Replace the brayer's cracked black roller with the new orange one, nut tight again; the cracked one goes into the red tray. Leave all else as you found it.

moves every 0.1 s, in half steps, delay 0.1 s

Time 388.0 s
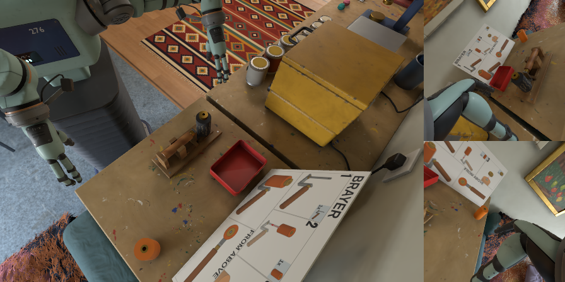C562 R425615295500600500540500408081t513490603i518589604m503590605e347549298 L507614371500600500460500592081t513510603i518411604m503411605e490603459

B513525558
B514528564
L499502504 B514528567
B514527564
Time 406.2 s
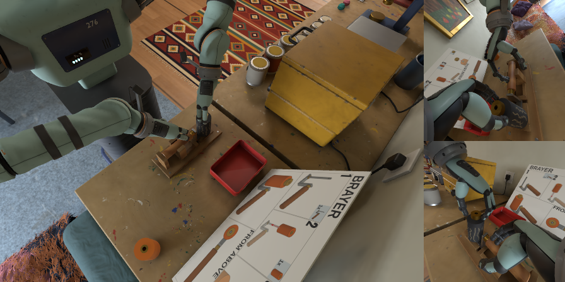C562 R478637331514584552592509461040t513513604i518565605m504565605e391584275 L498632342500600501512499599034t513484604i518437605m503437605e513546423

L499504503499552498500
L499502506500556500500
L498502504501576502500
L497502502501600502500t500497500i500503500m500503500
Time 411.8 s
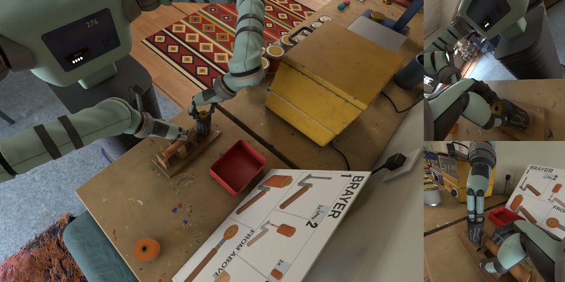C562 R479637331514584552592509461040t513513604i518565605m504565605e391583275 L499632343499600500599501516023t513479604i518444605m503444605e524579415

Lt500491498i500504499m500501499
Lm500502499
L496502501500492500500t500491498i500505498m500504499
L496502501500478500500
L498502501499444498500
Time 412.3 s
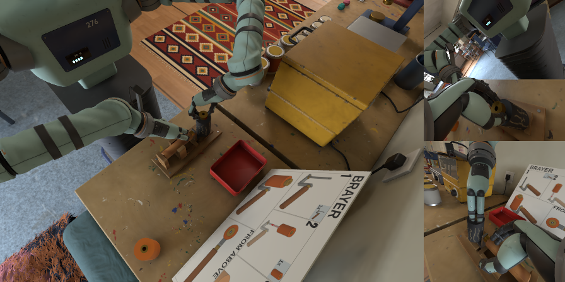C562 R479637331514584552592509461040t513513604i518565605m504565605e391583275 L498632343499600500598500521021t513478604i518445605m503444605e524579416

L498500501501410497500i500504499
L497500502500394500500t502491498e498462566
L498502501500392500500t502490498i500505500m500504499
L498502501499402498500t502489497i499506499m500505498e483434525
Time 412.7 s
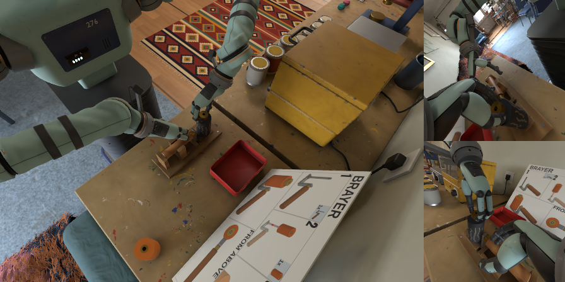C562 R478637331514584552592509461040t513513604i518565605m504565605e391583275 L498633342500600501563499578020t512477604i518445604m503444605e525574427

L498502501497412499500t502488497m500506498
L498502501498414501500t502489497i499507498
L498502501500414500500
L498502501499412498500
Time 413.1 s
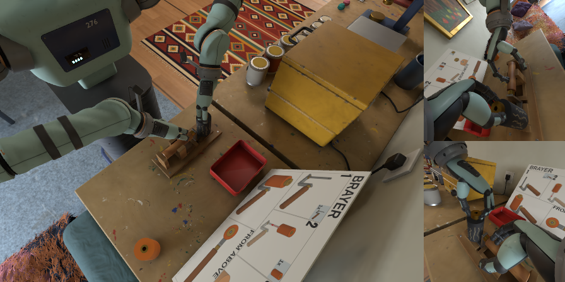C562 R478637331514584552592509461040t513513604i518565605m504565605e391584275 L498633342499600501500499600019t513477604i518445605m503444605e521562430

L500502500499404498500e487472444
L500502500499396498500
L500502500501390497500
L500502500502390496500
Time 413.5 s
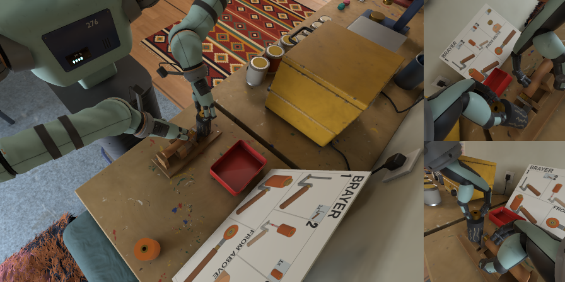C562 R479637331514584552592509461040t513513604i518565605m504565605e391584275 L498632342498600500432499573019t513477604i518445605m503444605e519557419

L500502500503390498500e427442388
L501502502503390498500
L499502506503390498500e392442401
L499504506503394498500t500491498i500505499m500504499e359434404
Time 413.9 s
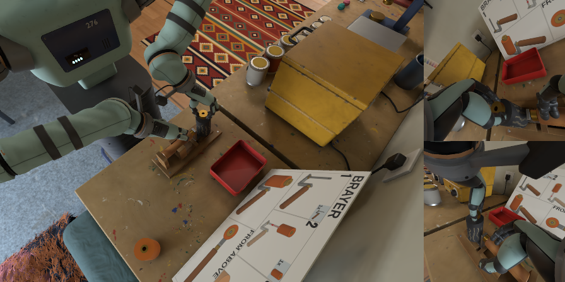C562 R478637331514584552592509461040t513513604i518565605m504565605e392583275 L498633342498600500400498499019t514477604i518446605m503445605e505546397

L501500502501424497500t500496500i500502500m500501500e384456432
L501498502499462496500t500501500i500499500m500499500
L501500502501492497500i500499500m500499500e480496487
L501502502500514500500t501502500i500498500m500499500
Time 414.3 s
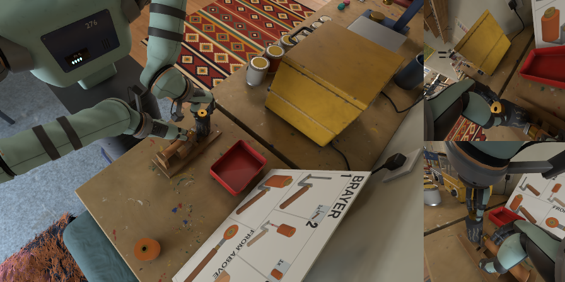C562 R478637331514584552592509461040t513513604i518565605m504565605e392584275 L498632342500600500411500454022t513478604i518445605m503443605e484536383

L501502502500552500500t500502500i500497500m500498500
L499502503500590500500t500505500i500494500m500495500
L498500504500606500500t499505500
L496500505498608501500t499505500i500496500e593522588
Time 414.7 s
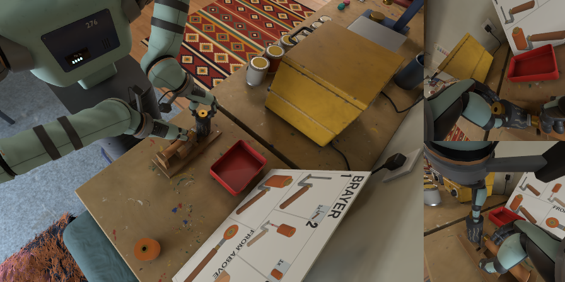C562 R478637331514584552592509461040t513513604i518565605m504565605e391583275 L498632342500600501400500500029t514482604i518440605m503440605e488535388

L498502504498608501500t499502500e611548604
L501502502498610501500t499500500m500499500
L502500503498610501500
L499500506497608499500t500499500e549540594
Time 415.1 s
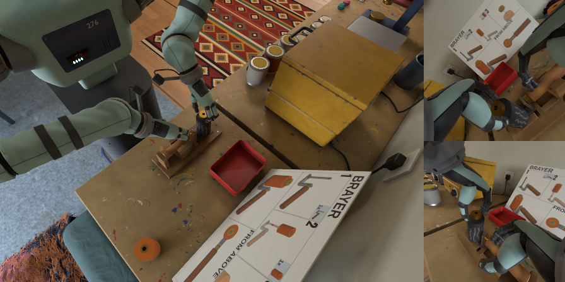C562 R479637331514584552591509461040t513513604i518565605m504565605e391584275 L498633342499600502433498574035t513485604i518438605m503438605e508542408

L498500504497590499500
L498502501498570501500
L498502501499560503500
L498502501499558503500e491486501
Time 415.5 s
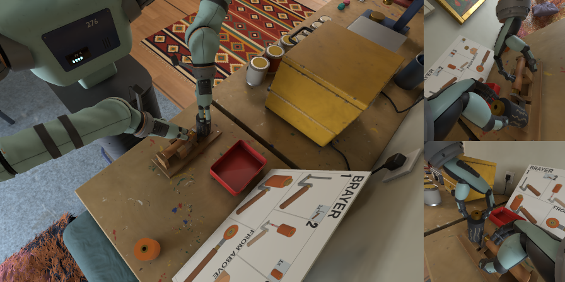C562 R479637331514585552592509461040t513513604i518565605m504565605e391583275 L498632343500600501484499599034t513484604i518438605m503437605e514547423

L499502498498554501500e512518511
L499500498497552499500
L499502503500554500500
L499502506500558500500
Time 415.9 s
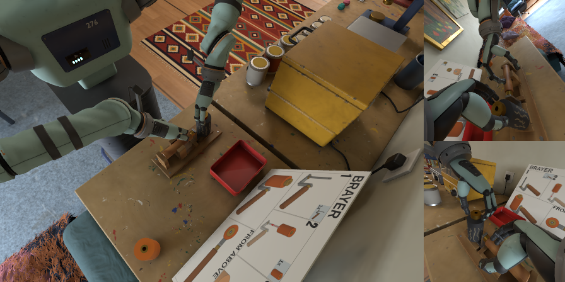C562 R478637331514584552592509461040t513513604i518565605m504565605e391584275 L498632342500600501530499595034t513484604i518438605m503437605e517552426

L498502504500578500500
L497502502500598500500t500497500i500502500m500503500
L496502501499608503500t500495500i500505500m500505500e516574444
L497502499499604503500t500495500e510574434
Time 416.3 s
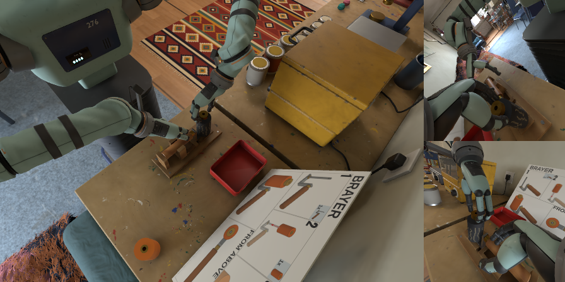C562 R479637331514585552591509461040t513513604i518565605m504565605e391584275 L499632343501600501581499558031t513483604i518439605m503439605e523568425

L498502501500570500500t500496500i500505500m500505500e503554450
L498504501502534499500t500496500i500505500m500505500
L497502502502506499500t500497500i500501500m501500500
L497502502502482499500t500493498i499503499m501500499
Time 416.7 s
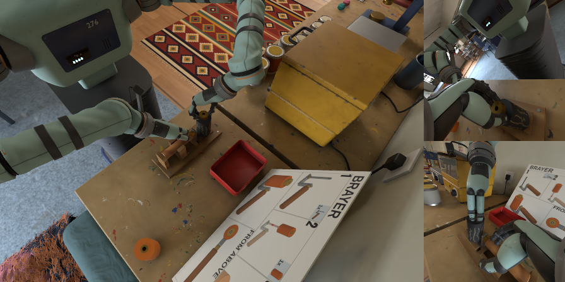C562 R479637331514584552592509461040t513513604i518565605m504565605e391583275 L499632342499600500598501518023t513479605i518444605m503444605e524579416

L497502502501444497500t500489497i499505498m500502499
L497502502501410497500t500492498i500504499m500502499
L498502501500394500500t501491498i500505499m500505499
Re500496500 L498502501499392498500t502491498i500506499e489448550
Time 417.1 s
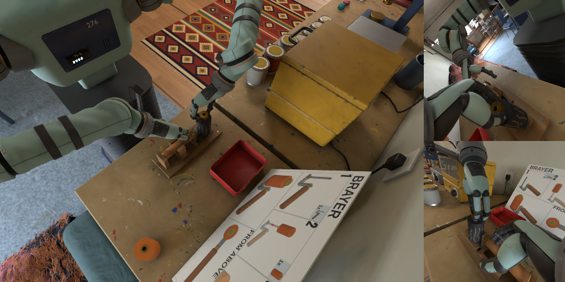C562 R479637331514584552592509461040t513513604i518565605m504565605e391583275 L498632343501600501578499563020t512476604i518445605m503443605e525577424

L497502499499400498500t502490497m500507498
L497502499498408501500t502489497i499507498
L497502502498412501500
L498502501499410498500
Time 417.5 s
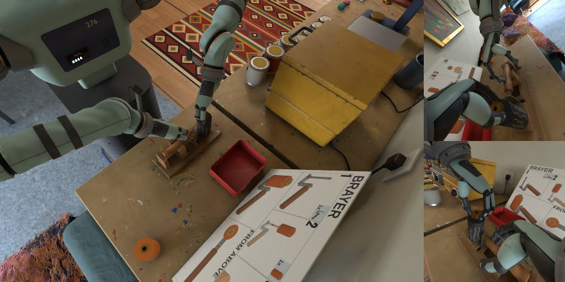C562 R478637331514584552592509461040t513513604i518565605m504565605e391583275 L498632342499600501514499599019t513476604i518446605m503443605e522565431

L500502500499408498500
L500502500499400498500
L500502500499394498500e477466413
L497502499501392497500
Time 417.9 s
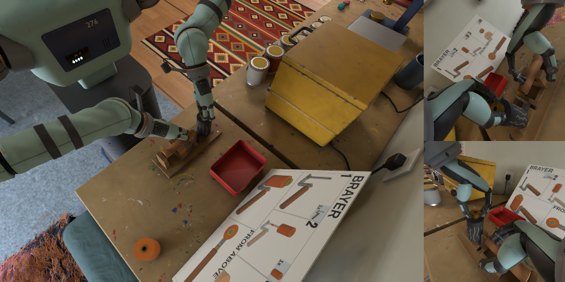C562 R479637331514584552592509461040t513513604i518565605m504565605e392583275 L498632342498600500444499583019t513476604i518446605m503443605e521561424

L497502499503392498500e443444387
L498502501503390498500e425436389
L499502503502390496500
L499504506505392497500e379430398
